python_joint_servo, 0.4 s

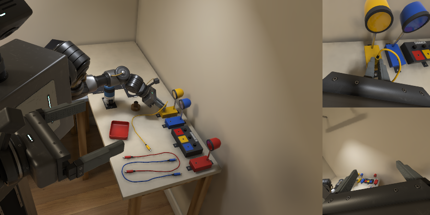R joints 150 59 -111 144 -11 -11 -47, 386 -93 679, 47 88 -7, 88 -47 1, 110. L joints -29 29 61 85 -49 -17 37, 262 748 59, 70 32 -64, 41 -91 0, 11. Torso joints 834. Base. Camera 579 -396 1022, -21 74 -63, 92 36 12
right.servo_j([2.614, 1.033, -1.945, 2.511, -0.194, -0.191, -0.813])
right.gripper.move(0.110)
left.servo_j([-0.513, 0.502, 1.070, 1.489, -0.862, -0.294, 0.644])
left.gripper.move(0.011)
torso.move(0.834)
base.move(0.000, 0.000, 0.000)

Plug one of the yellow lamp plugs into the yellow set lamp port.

right.servo_j([2.610, 1.023, -1.945, 2.508, -0.192, -0.196, -0.812])
left.servo_j([-0.499, 0.500, 1.052, 1.454, -0.843, -0.283, 0.615])
left.gripper.move(0.000)
